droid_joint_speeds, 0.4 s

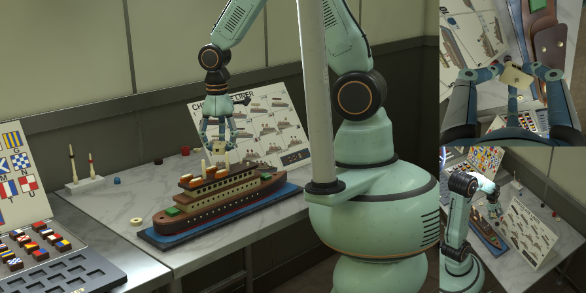R joints -26 13 125 -4 37 -103, 338 164 990, 0 0 -100, -67 74 0, 38, tips 0 -26 146, 23 14 148, -24 13 148. Torso joints 304. Base. Camera -776 1048 1430, 75 -59 -30, -63 -77 -6

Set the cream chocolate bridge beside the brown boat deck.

[-0.11, -0.22, 0.34, -0.03, -0.10, -1.24, 0.84, 0.000, 0.000, 0.000, 0.000, 0.000, 0.000, 0.000, 0.000, 0.000, 0.000, 0.000, 0.000, 0.000]
